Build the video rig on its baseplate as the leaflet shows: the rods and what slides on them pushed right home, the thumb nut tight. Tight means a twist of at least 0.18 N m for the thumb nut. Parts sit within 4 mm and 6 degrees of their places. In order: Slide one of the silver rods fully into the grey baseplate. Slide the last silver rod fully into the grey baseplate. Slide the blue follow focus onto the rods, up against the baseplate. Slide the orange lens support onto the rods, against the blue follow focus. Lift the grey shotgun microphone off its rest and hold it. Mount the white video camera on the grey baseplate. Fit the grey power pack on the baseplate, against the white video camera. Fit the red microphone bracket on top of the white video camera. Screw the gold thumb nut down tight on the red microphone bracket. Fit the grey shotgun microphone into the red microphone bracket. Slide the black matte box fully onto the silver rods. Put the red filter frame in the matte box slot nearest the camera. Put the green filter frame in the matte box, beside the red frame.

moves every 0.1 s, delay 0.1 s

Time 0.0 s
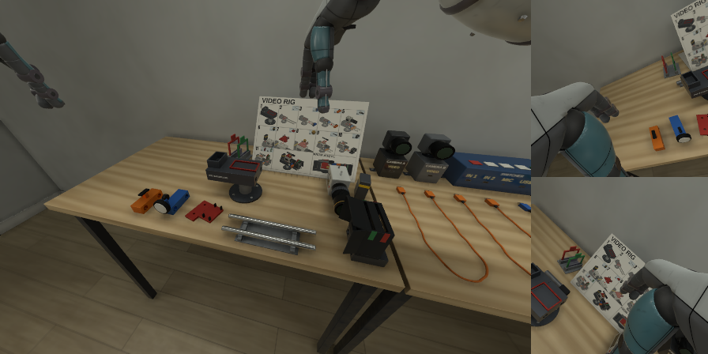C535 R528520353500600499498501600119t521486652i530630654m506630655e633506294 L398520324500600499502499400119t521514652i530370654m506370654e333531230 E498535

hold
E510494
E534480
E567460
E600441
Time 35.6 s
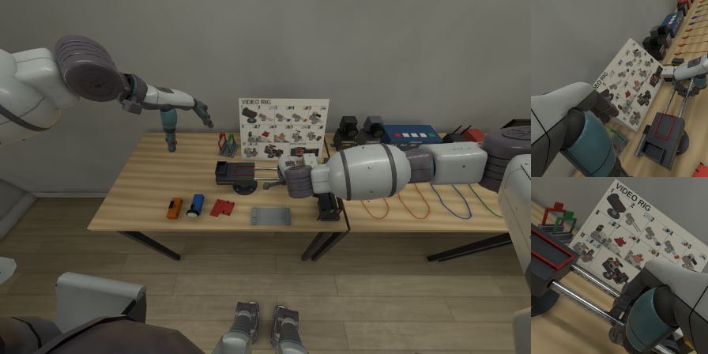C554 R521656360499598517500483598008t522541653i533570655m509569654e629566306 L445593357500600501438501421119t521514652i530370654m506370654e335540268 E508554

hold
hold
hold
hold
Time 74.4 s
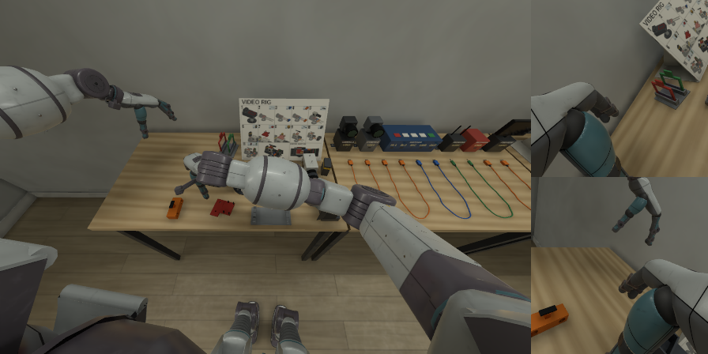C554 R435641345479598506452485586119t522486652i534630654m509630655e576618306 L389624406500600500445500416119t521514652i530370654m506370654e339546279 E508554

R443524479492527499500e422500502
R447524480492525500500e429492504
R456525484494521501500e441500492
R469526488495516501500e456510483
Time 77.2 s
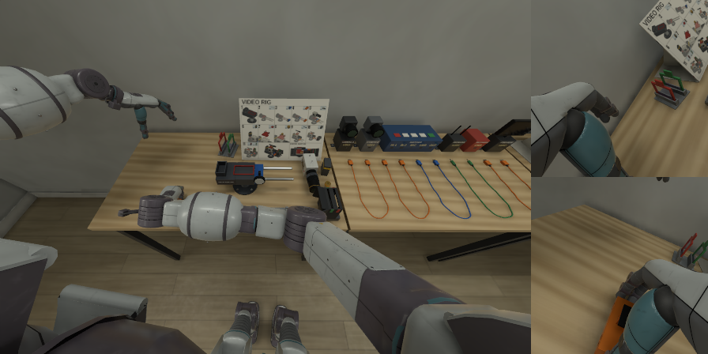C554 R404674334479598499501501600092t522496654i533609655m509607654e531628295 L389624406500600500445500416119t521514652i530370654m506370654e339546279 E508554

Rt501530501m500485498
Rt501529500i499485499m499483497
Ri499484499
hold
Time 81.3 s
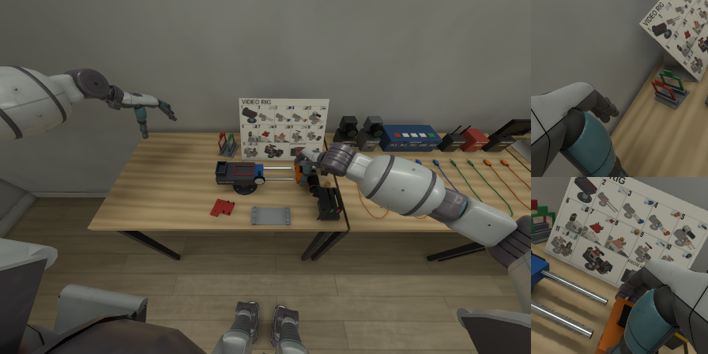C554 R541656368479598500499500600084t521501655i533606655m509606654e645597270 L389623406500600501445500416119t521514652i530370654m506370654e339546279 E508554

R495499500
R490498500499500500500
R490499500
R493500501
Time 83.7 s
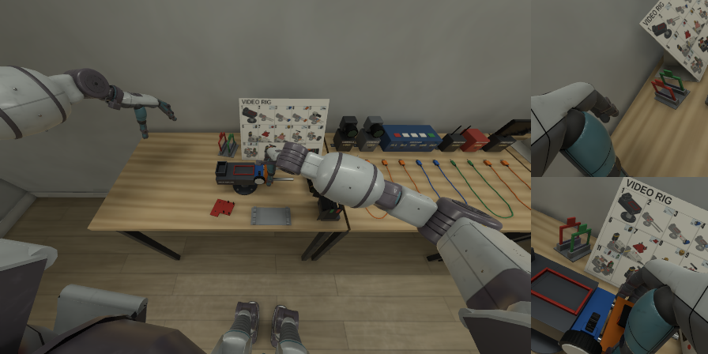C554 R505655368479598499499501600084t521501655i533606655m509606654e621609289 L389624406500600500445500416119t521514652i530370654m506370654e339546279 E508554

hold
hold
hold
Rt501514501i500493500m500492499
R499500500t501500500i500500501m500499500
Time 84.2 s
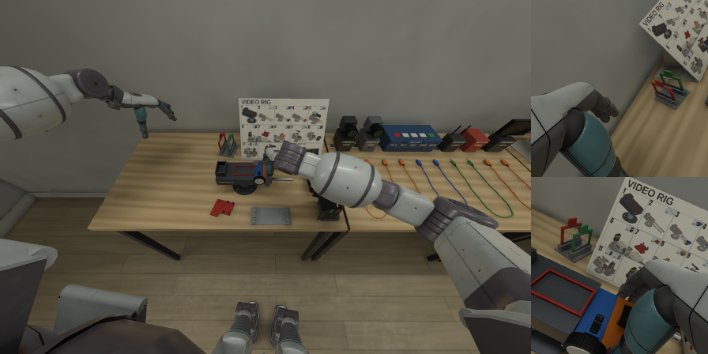C554 R504655368479598499499501600084t521501655i533606655m508606654e620609289 L389623406500600500445500416119t521514652i530370654m506370654e339546279 E508554

Rt500499500i500501500m500501500
hold
Rt500500501i500501500m500501500
Ri500501500m500501500
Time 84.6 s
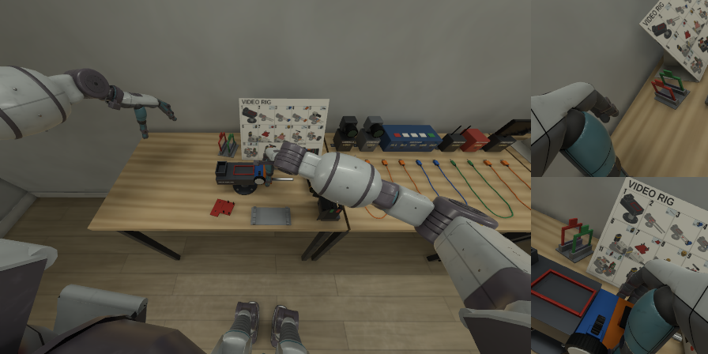C554 R504655368479598499499500600089t520498654i533608655m508607654e620609290 L389623406500600500445500416119t521514652i530370654m506370654e339546279 E508554

Rt501497500i500505500m500505500
Rt502493498i500509499m501510500
Rt502490497i501511499m501511500
Rt502490497i501507500m501508500
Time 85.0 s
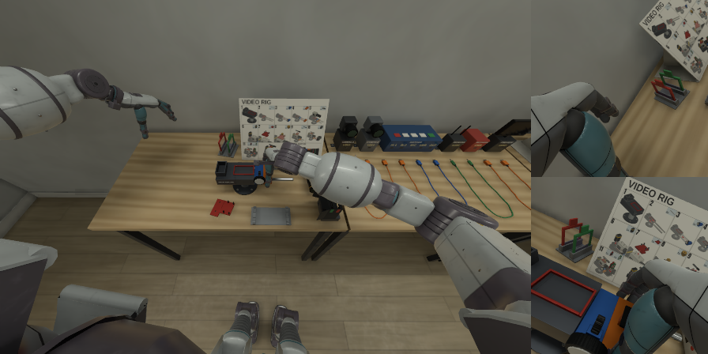C554 R504655368479598499499501600102t521493654i533615655m509615654e620609289 L389624406500600500445500416119t521514652i530370654m506370654e339546279 E508554

Rt501492498 Li502500500m501500500
Rm500501500 Li503500500m502500500
Rt501498499 Li503500500m503500500
Rt501500500
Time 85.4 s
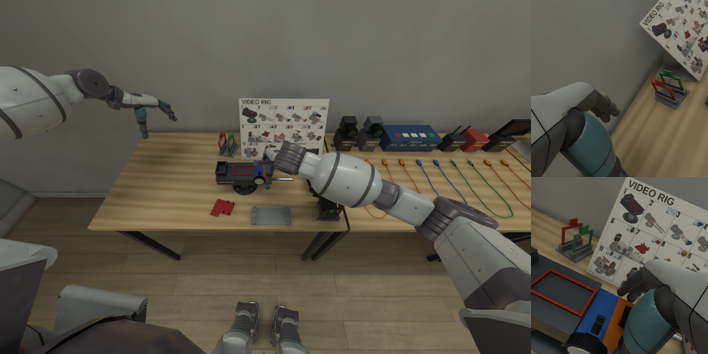C554 R504655368479598499499501600117t521483651i534621655m509621654e620609289 L389624406500600500445500416119t521514652i532371654m507370654e339546279 E508554

Rt501501500
Rt500503501
Rt499504501
R500498500t499510502i500499500m500498500 L501500500t500499500i500504501m500502500
R500492500t500512502i500496500m500495500 L508501499500498500500t500495501i500508501m500505500
R500484500t500512501i500496500m500495500 L517503497499496500500t500492501i500510500m500508500
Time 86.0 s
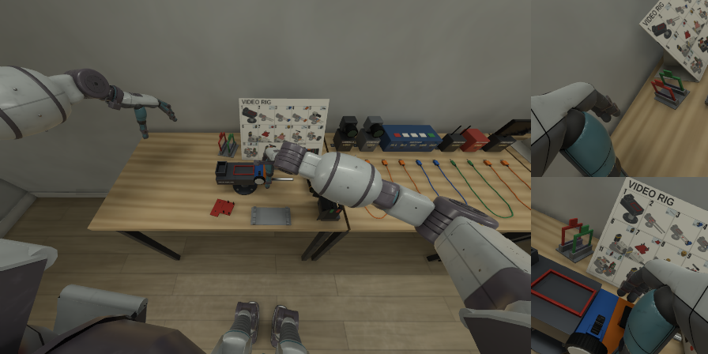C554 R504655368479598499499501600108t521491653i534620655m509619654e620609290 L389624406500600500445500416119t522513652i533373654m509371654e339546279 E508554

R500471500t500506500i500496500m500495500 L531505495498493501500t500490501i500510500m500510500
R501461500t500505500i500496500m500496500e503484511 L544506493497491502500t500490500i500509500m500511500e506498513
R502458501500499500500i500499500m500498500e505480513 L554507492496489502500t500490500i500510500m500511500e509498519
R505463501499496499500t501512501i500495500m500495500 L559507492495488502500t500490500i500510500m500510500e512500525
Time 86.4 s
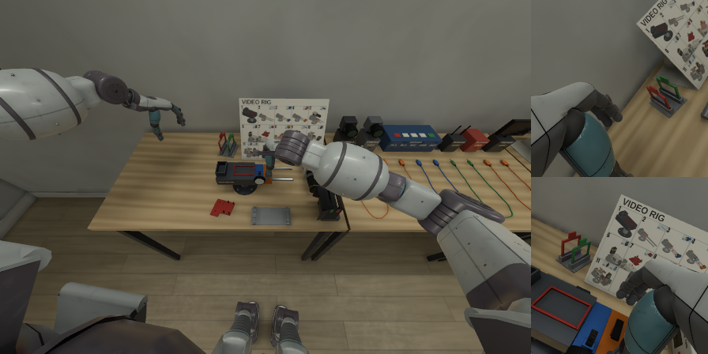C554 R504641368479598500499500600092t521501653i534614655m509613654e621605292 L404626404498600497455496411094t522500653i533387655m509384654e340546282 E508554

R510475503499491499500t501519501i499491501m500491500 L561510491495487502500t500490500i501511500m500510500e516504530
R515485506499486498500t500499500i500501500m500500501 L562509492496486501500t500489500i501510500m500510500e519505532
R523495508498480497500i500503499m500504500 L562508491495486501500t500489500i500510500m500511500e522506535
R528502509498474496500 L561509490495487501500t500489500i500505500m500511500e526507538
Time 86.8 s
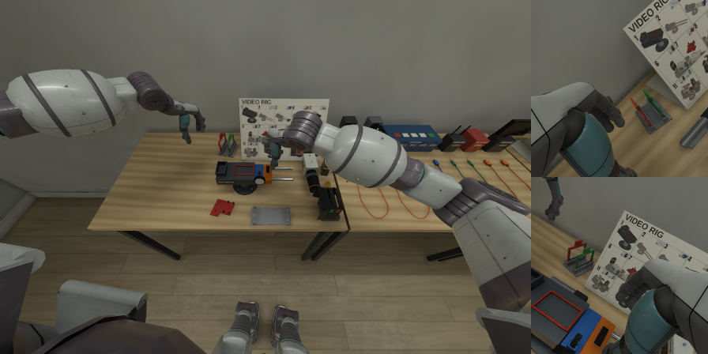C554 R509632369483598495483502598080t521510654i533611655m509609655e626596295 L430630399497599489474489404067t522487653i534401655m509397654e347547294 E508554

R533507510498470496500 L560510491495487501500t500497500i500504500m500505500e529507539
R535507512498469496500 L558509492495487500500t500498500m500503500e531507538
R535509512499468495500 L548511493496490500500t500502500i500501500e529508532
R535510511500468495500e508487499 L536516494497492500500t500495500i500503500m500503500e524510525
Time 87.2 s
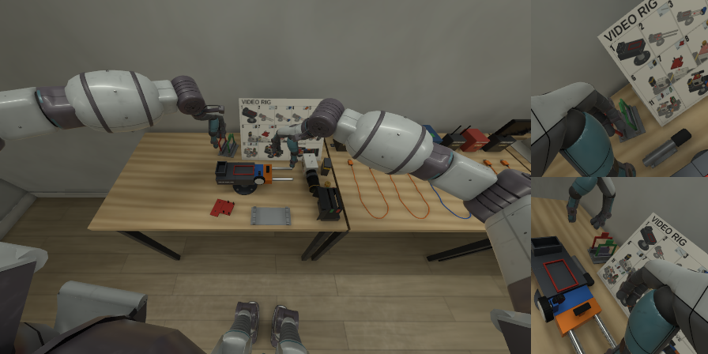C554 R523635373493599487443507582088t521504654i533612654m509612654e635585292 L454634395499598481493481402055t522481653i534406655m509405654e358550310 E508554

R535508510500468495500 L522524497498495500500t500499500i500501500m500501500e518512517
R534509509501468495500 L512535497499498500500t500498500m500501500e513515511
R534509509502468495500 L504542499500499500500i500499500m500499500e509517506
R534509509502468495500 L501544500e508519503
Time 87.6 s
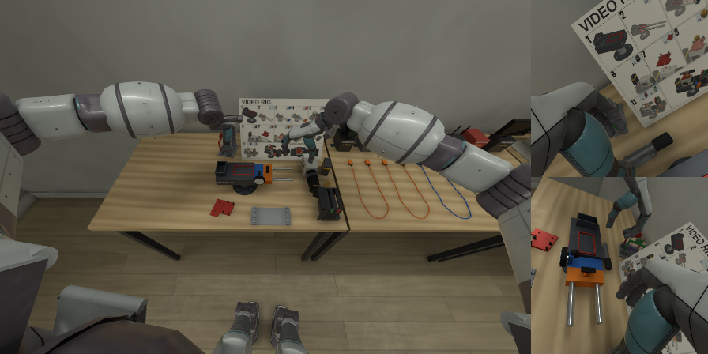C554 R538638377507599489412511546088t521504654i533612654m509612654e638580292 L463645393500598479499479402051t522479653i534407655m509407654e367555318 E508554

R532509508502470495500 L500536500e506516502
R528509507502474495500 L500524501
R522515505501480496500 L500512500
R516518504501485498500 L499503500
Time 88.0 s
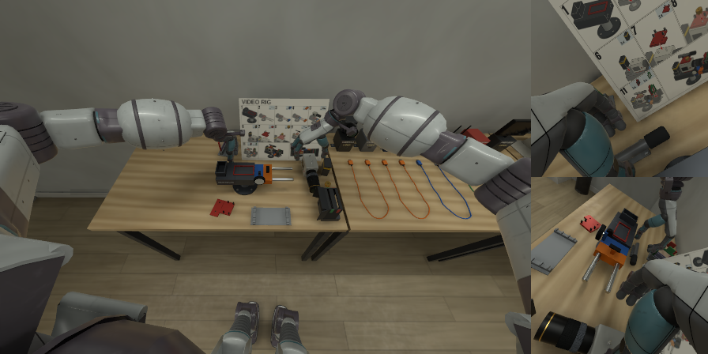C554 R551642380515599498401515507088t521504654i533612654m509612654e637578294 L463659393500598479499479402052t522478653i534407655m509406654e370561319 E508554

R510520502501491499500 L499499500
R505518500500496499500
R501511500
hold
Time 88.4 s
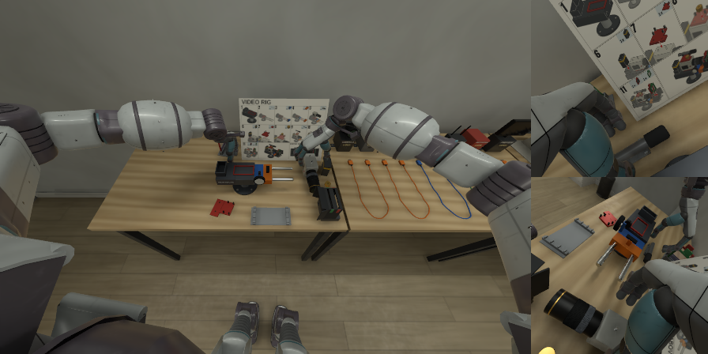C554 R555650381516599500401516496088t521504654i533612654m509612654e635581295 L463659393500598479499479402052t522478653i534407655m509406654e369562319 E508554

hold
hold
R500500500 L501509499499500500500t499498500i500502500m500502500
L501519499t499495500i500505500m500505500
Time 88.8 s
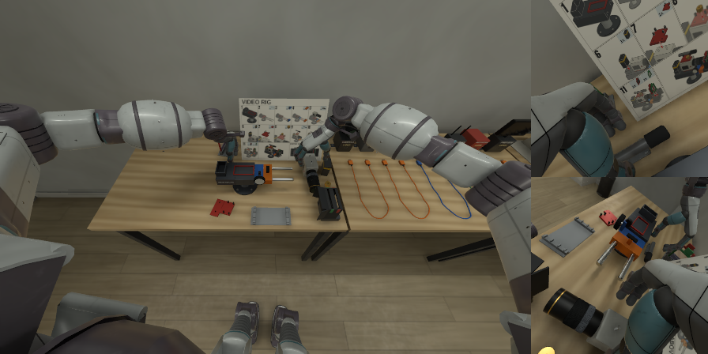C554 R555650381517599500401517496088t521504654i533612654m509612654e635581295 L463660393500598479499479402052t522478653i534407655m509406654e370562319 E508554

L501527499t500495500i500505500
L500529500t500495500i500505500m500505500
L500523501t500496500i500505500m500505500e506508502
L500516500t500496500i500505500m500505500
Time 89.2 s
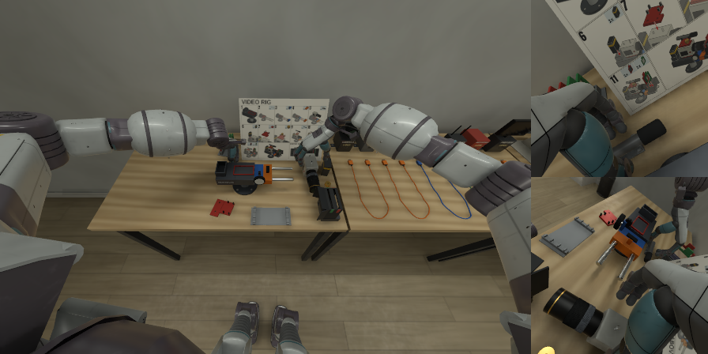C554 R555650381517599500401517496088t521504654i533612654m509612654e635581295 L464671393500598478499478402040t521473653i534413655m509412654e372567320 E508554

L500506501t500496500i500505500m500505500
Lt500495500i500505500m500505500
Lt500495500i500505500m500505500
Lt500495500i500506500m500505500
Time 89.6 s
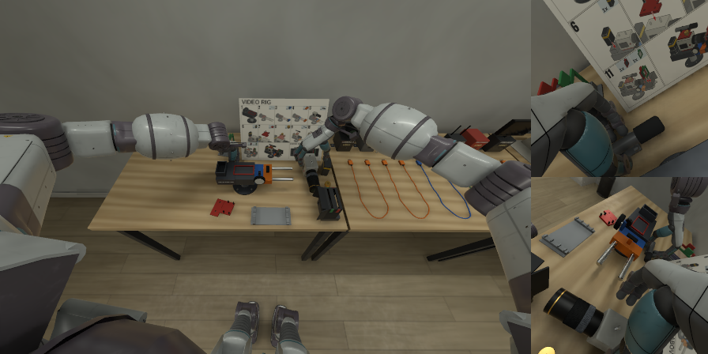C554 R555650381517599500401517496088t521504654i533612654m509612654e635581295 L464674393500598478499478402028t522468653i534419655m509419654e373568321 E508554

Lt500495500i500506500m500505500
Lt500495500i500506500m500505500
Lt499500500i500501500m500502500
Lt500495499i499503499m500501499
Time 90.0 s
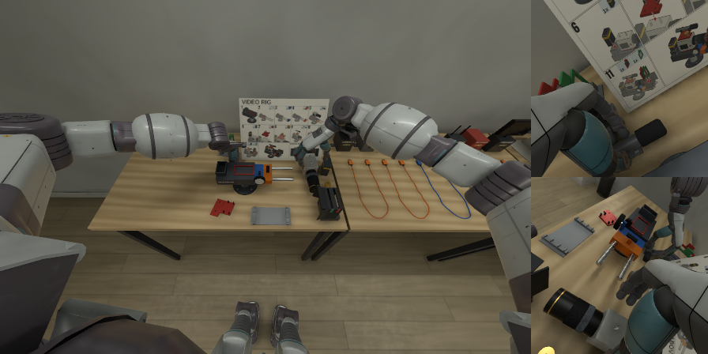C554 R555650381517599500401517496088t521504654i533612654m509612654e635581295 L464674393500598478499478402019t522464654i534425655m509424655e373568321 E508554

Lt501493498m500501499
Lt501491498i499504499m500503499
Li500505499m500504499
Lt500491498
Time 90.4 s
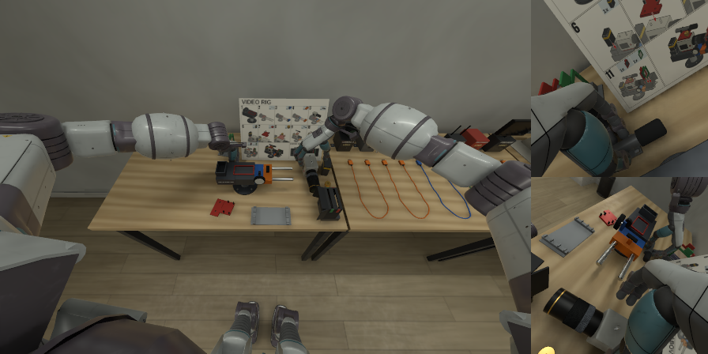C554 R555650381517599500401517496088t521504654i533612654m509612654e635581295 L464673393500598479499479402017t522462653i533426655m509424654e373568321 E508554

L500500500m500505498
L500495500t501489497i499505498
L500488500t501488497
L500478500t501488497i499506498m499507498
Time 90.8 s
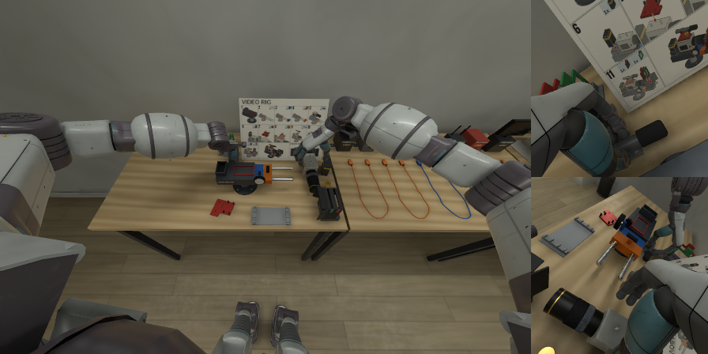C554 R555650381517599500401517496088t521504654i533612654m509612654e635581295 L464672393500598478499478402015t522461653i534427655m509425654e373568320 E508554

L500470500
L500465500t501487497i499507498m499507498e493483499
L500462499t501486496e493481499
L500455500t501484496i498508498m500507497e492479497
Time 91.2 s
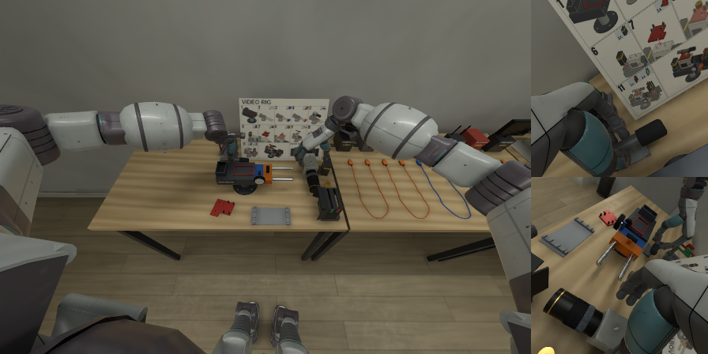C554 R555650381517599500401517496088t521504654i533612654m509612654e635581295 L463659393500598479499479402014t522461653i534427655m509426655e370563319 E508554

L500449501t501484495i498508497e492478496
L497452499501502500500t502483495m500508496e490480494
L493462497502503500500e487484490
L484472497506507500500t502481494i499509497
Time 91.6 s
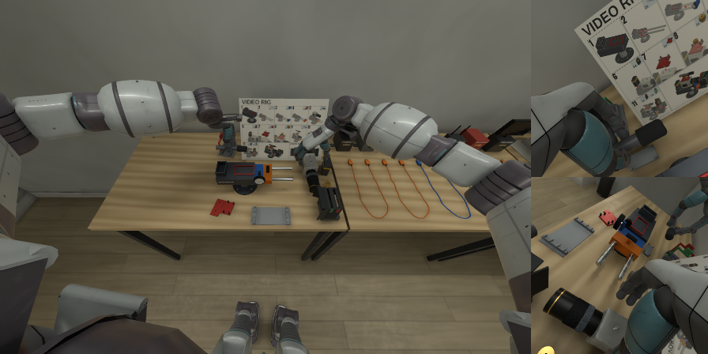C554 R555651381517599500401517496088t521504654i533612654m509612654e634581295 L462640393499598480498480402014t522461653i533427655m509426654e366554318 E508554

L475478497510511499500
L462487494513516498500
L452492492517521496500
L445495491520524494500
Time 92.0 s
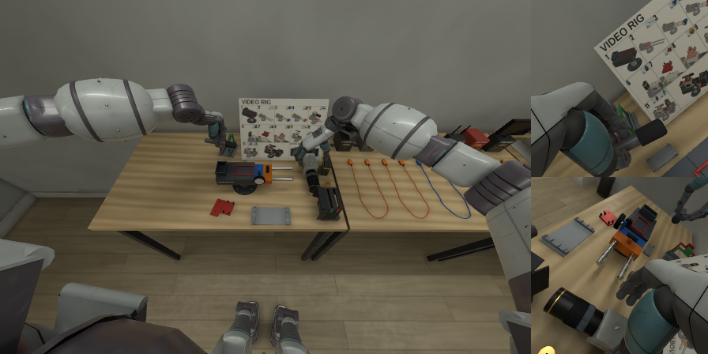C554 R555651381516599500401516496088t521504654i533612654m509612654e634581295 L450632392499600496479496402014t522460653i534427655m509426654e354551305 E508554

L444500491520524492500
L459503494514517493500
L478503497507509495500
L490503500503505497500
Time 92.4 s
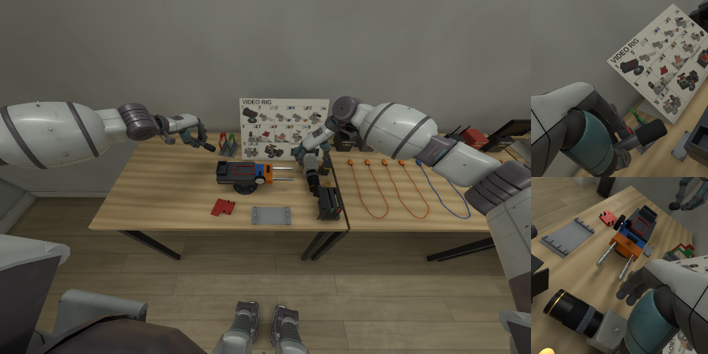C554 R556650382517599500401517496088t521504654i533612654m509612654e635582296 L432631391510598519453522415014t522460653i534427655m509426654e339549279 E508554

L492504501503504498500
L491503500503503498500
L490502498503503498500
L490502497502504498500
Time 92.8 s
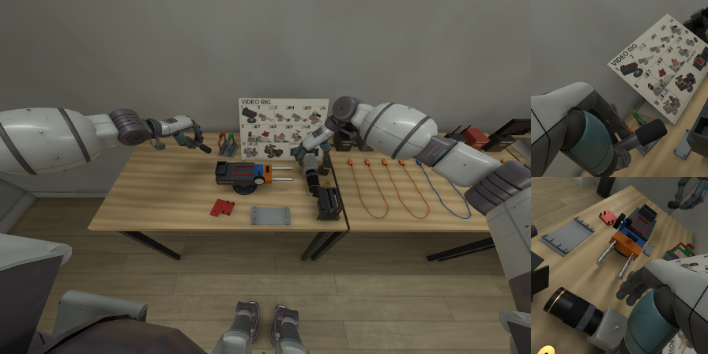C554 R555651381517599500401517496088t521504654i533612654m509612654e634581295 L428632390514596523449527418014t522460653i534427655m509426654e337548274 E508554

L490502498502504498500
L491503500503504498500
L492503500503504498500
L492502499503503498500
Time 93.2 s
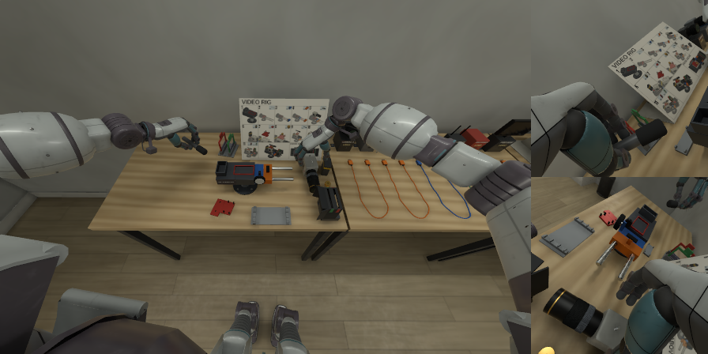C554 R555650382517599500401517496088t521504654i533612654m509612654e635581295 L424634390519595525445532423014t522460653i534427655m509426654e336547271 E508554

L491501499502503498500
L490503498502504499500
L490503500503504499500
L491503500502503499500
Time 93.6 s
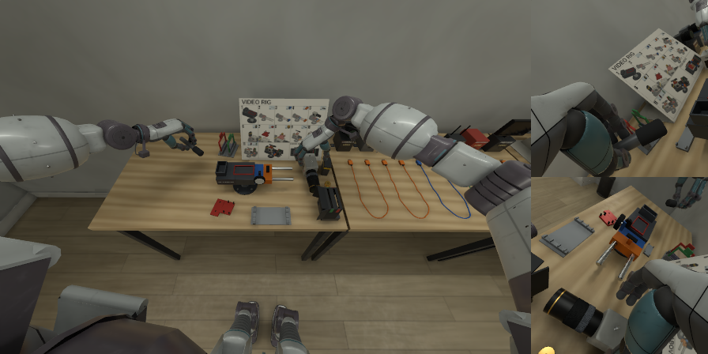C554 R555650382517599500401517496088t521504654i533612654m509612654e635581295 L420634389522593528441536427014t522460653i534427655m509426654e335547269 E508554

L493503499501502499500
L494502499501502498500
L494501500502502498500
L494502500502503499500
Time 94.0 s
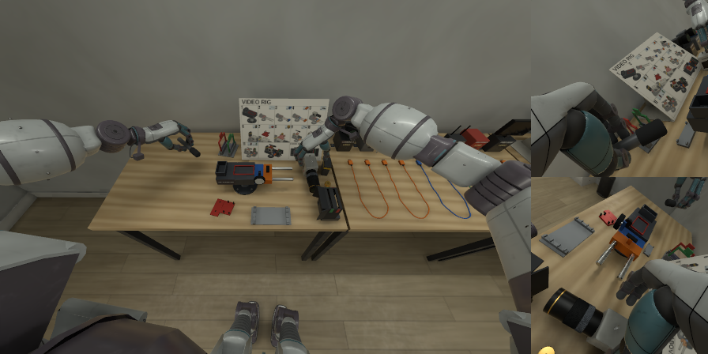C554 R555650382517599500401517496088t521504654i533612654m509612654e635581295 L417635389526592529440539430014t522460653i534427655m509426654e334548267 E508554

L494502499502503499500
L494502499501502499500
L494501500501502498500
L495500501502503498500
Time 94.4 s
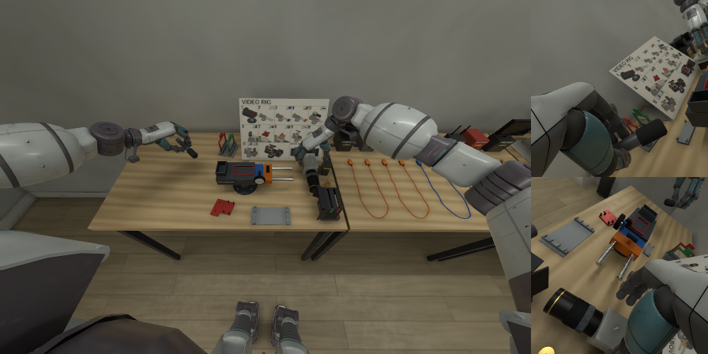C554 R555650382517599500401517496088t521504654i533612654m509612654e635581295 L415636389529591530438542433014t522460653i534427655m509426654e334549266 E508554

L495502499502503499500
L495502500502503499500e499508495
L494501500e499509494
L494502500502503498500e500511496
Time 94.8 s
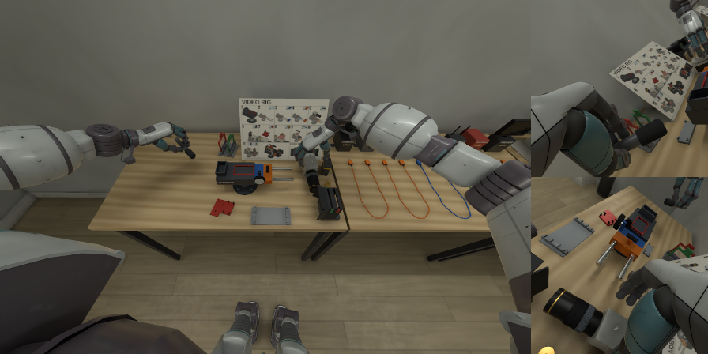C554 R555650381517599500401517496088t521504654i533612654m509612654e635581295 L413637389532590531437545437014t522460653i534427655m509426654e334551265 E508554

L495499501502503498500e500511495
L495502500502503498500e500512495
L494502500502503498500e500512495
L493502499e500511494
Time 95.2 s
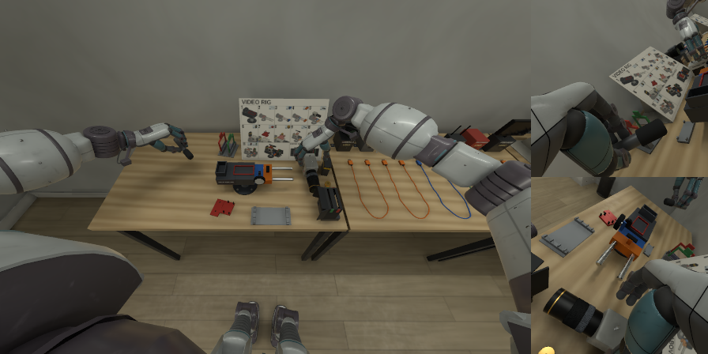C554 R555650381517599500401517496088t521504654i533612654m509612654e635581295 L411637388536588533435548441014t522460653i534427655m509426654e334555263 E508554

L494501500501502499500
L495501500502503499500
L495502500502503498500e501510497
L490503500502504497500e502517495
